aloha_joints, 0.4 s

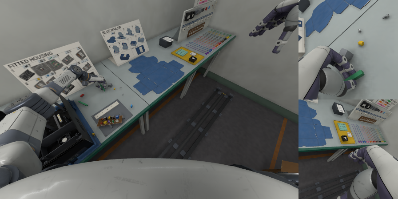R joints 0 119 21 106 -72 66 -154, 487 -391 451, 0 0 -100, 100 0 0, 96, tips 15 -12 123, 21 106 124, 4 106 125, -13 107 122, -28 104 102. L joints 61 40 -66 41 108 -58 -68, 671 369 9, 0 0 -100, -62 79 0, 5, tips 15 -35 125, 24 -55 126, 6 -55 125, -10 -40 64, -21 -39 58. Torso joints 678. Base. Head 0 54. Camera 122 0 614, 58 0 -81, 0 -100 0
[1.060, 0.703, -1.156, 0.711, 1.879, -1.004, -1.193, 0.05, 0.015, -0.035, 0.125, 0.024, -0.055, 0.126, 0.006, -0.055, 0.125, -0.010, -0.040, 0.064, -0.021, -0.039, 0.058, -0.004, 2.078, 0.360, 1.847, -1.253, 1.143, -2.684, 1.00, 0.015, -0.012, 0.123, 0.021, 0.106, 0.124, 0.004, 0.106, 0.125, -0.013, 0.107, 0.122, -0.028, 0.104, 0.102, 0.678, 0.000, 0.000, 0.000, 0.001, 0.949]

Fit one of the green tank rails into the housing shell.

[1.079, 0.736, -1.156, 0.776, 1.861, -1.018, -1.140, 0.00, 0.017, -0.055, 0.118, 0.022, -0.046, 0.122, 0.005, -0.045, 0.120, -0.010, -0.040, 0.059, -0.021, -0.039, 0.054, -0.002, 2.077, 0.359, 1.848, -1.253, 1.144, -2.683, 1.00, 0.015, -0.012, 0.123, 0.021, 0.106, 0.124, 0.004, 0.106, 0.125, -0.013, 0.107, 0.122, -0.028, 0.104, 0.102, 0.678, 0.000, 0.000, 0.000, 0.001, 0.948]
